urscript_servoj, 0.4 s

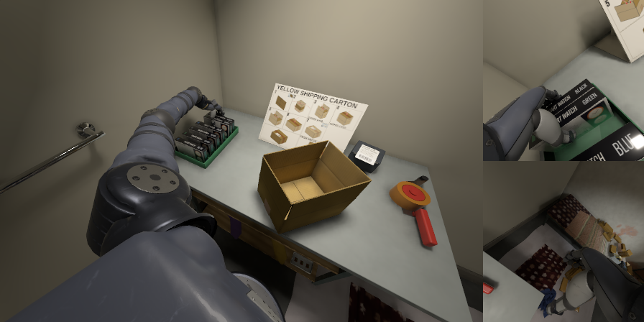R joints 99 51 -88 85 -114 103 -85, 597 -378 1060, -6 14 -99, 40 -90 -15, 90, tips 15 -6 124, 21 99 125, 4 99 125, -13 99 122, -28 100 105. L joints 52 68 -50 33 102 -49 -32, 525 730 857, 3 -6 -100, -96 -27 -1, 60, tips 16 -15 125, 21 -90 127, 4 -90 125, -12 -93 122, -28 -94 107. Torso joints 680. Base. Head 48 48. Camera 103 59 1389, 45 50 -74, 74 -67 0
servoj([1.7338, 0.8979, -1.5424, 1.4807, -1.9824, 1.7959, -1.4913]) # right
rq_move(15) # right
set_thumb([0.015, -0.006, 0.124]) # right
set_index([0.021, 0.099, 0.125]) # right
set_middle([0.004, 0.099, 0.125]) # right
set_ring([-0.013, 0.099, 0.122]) # right
set_little([-0.028, 0.100, 0.105]) # right
servoj([0.9043, 1.1810, -0.8791, 0.5834, 1.7798, -0.8465, -0.5539]) # left
rq_move(96) # left
set_thumb([0.016, -0.015, 0.125]) # left
set_index([0.021, -0.090, 0.127]) # left
set_middle([0.004, -0.090, 0.125]) # left
set_ring([-0.012, -0.093, 0.122]) # left
set_little([-0.028, -0.094, 0.107]) # left
set_torso([0.680])
set_base([0.000, 0.000, 0.0000])
set_head([0.8386, 0.8365])

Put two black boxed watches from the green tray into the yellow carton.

servoj([1.7339, 0.8990, -1.5423, 1.4818, -1.9822, 1.7958, -1.4912]) # right
set_thumb([0.015, -0.005, 0.124]) # right
set_ring([-0.012, 0.100, 0.122]) # right
servoj([0.9027, 1.1835, -0.8791, 0.5880, 1.7801, -0.8451, -0.5517]) # left
rq_move(149) # left
set_thumb([0.016, -0.030, 0.122]) # left
set_index([0.021, -0.076, 0.125]) # left
set_middle([0.004, -0.079, 0.125]) # left
set_ring([-0.012, -0.081, 0.122]) # left
set_little([-0.028, -0.088, 0.109]) # left
set_base([0.000, 0.000, 0.0003])
